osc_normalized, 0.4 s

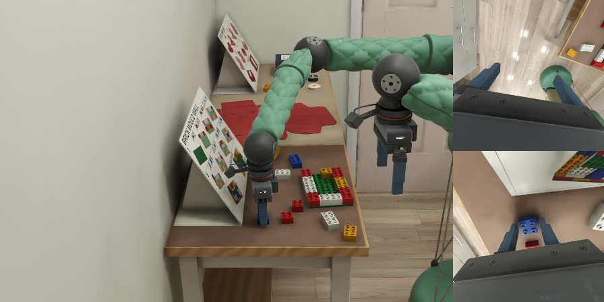R 810 281 22, 0 0 -100, 4 -100 0, 43. L 561 612 311, 0 0 -100, 0 -100 0, 110. Camera 870 1673 894, 2 -90 -43, -100 1 -6

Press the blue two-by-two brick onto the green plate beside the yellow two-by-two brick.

[-0.003, -0.012, 0.009, -0.002, 0.004, 0.000, 0.62, 0.001, -0.001, 0.000, 0.000, 0.000, 0.000, -1.00]
